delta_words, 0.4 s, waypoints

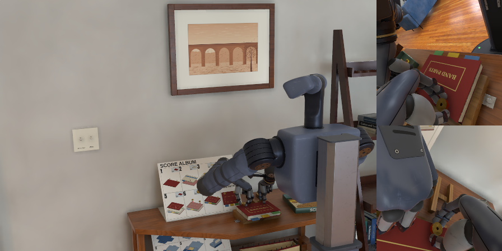R 361 817 1996, 0 100 0, -8 0 100, 18, tips 15 30 124, 24 63 126, 7 63 125, -10 43 56, -22 42 51. L 258 816 1960, 1 100 0, -96 1 29, 17, tips 15 -28 124, 24 -60 126, 6 -60 125, -10 -42 56, -22 -42 51. Base. Camera 886, -1 20 98, 100 3 0

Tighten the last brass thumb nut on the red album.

R right 0 ccw 7 open 8t500495500i500505500m500505500r500499500l500500500 L away 1 ccw 7 open 9t501505500i500494500m500494500r500501500l501501501 B500500500
